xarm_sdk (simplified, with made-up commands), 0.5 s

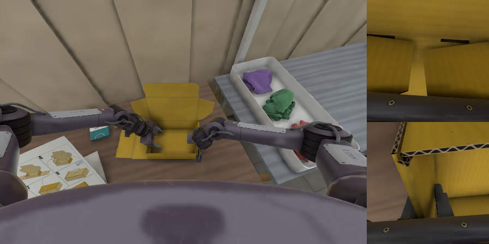R 437 -71 816, 42 1 -91, 1 100 1, 20. L 438 123 799, 3 -48 -88, 100 0 3, 79. Base. Head 0 60. Camera 113 -1 1539, 50 0 -86, 0 -100 0
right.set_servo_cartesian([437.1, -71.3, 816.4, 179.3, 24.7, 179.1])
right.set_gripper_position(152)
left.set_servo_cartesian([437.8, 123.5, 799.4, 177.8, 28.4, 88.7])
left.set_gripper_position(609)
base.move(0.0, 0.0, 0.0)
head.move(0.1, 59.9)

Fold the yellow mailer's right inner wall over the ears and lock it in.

right.set_servo_cartesian([441.1, -74.7, 811.2, 179.8, 24.8, 178.8])
right.set_gripper_position(71)
left.set_servo_cartesian([434.7, 125.8, 781.6, 179.9, 29.6, 89.7])
left.set_gripper_position(618)
base.move(0.0, 0.1, 0.0)
